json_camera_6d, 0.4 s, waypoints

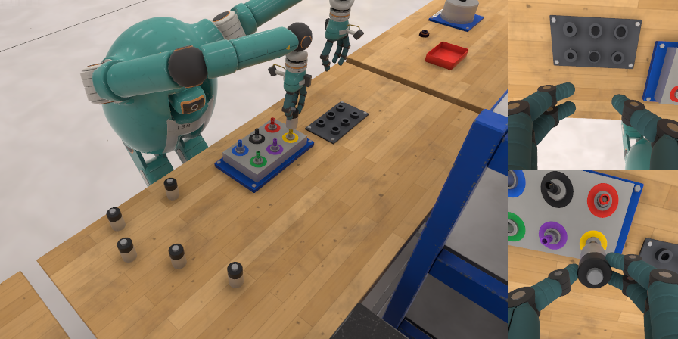R 115 -173 1167, 1 71 70, 47 -62 63, 25, tips 0 -22 144, 12 21 146, -12 21 146. L 252 -342 1253, 1 71 70, -69 52 -51, 40, tips 0 29 145, 12 -28 147, -12 -27 146. Base. Camera 1700, -2 -72 -70
{"right": {"position": [0.115, -0.173, 1.167], "rotation": [-0.883, -0.323, 0.339, 0.469, -0.622, 0.627], "gripper": 0.025, "thumb": [0.000, -0.022, 0.144], "index": [0.012, 0.021, 0.146], "middle": [-0.012, 0.021, 0.146]}, "left": {"position": [0.252, -0.342, 1.253], "rotation": [0.727, 0.474, -0.497, -0.687, 0.516, -0.512], "gripper": 0.040, "thumb": [0.000, 0.029, 0.145], "index": [0.012, -0.028, 0.147], "middle": [-0.012, -0.027, 0.146]}, "base": [0.000, 0.000, 0.000]}

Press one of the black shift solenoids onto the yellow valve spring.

{"right": {"position": [0.112, -0.165, 1.175], "rotation": [-0.883, -0.324, 0.339, 0.468, -0.642, 0.607], "gripper": 0.011, "thumb": [0.000, 0.015, 0.124], "index": [0.012, -0.010, 0.132], "middle": [-0.012, -0.009, 0.132]}, "left": {"position": [0.252, -0.342, 1.253], "rotation": [0.727, 0.474, -0.497, -0.687, 0.516, -0.512], "gripper": 0.040, "thumb": [0.000, 0.029, 0.145], "index": [0.012, -0.028, 0.147], "middle": [-0.012, -0.027, 0.146]}, "base": [0.000, 0.000, 0.000]}
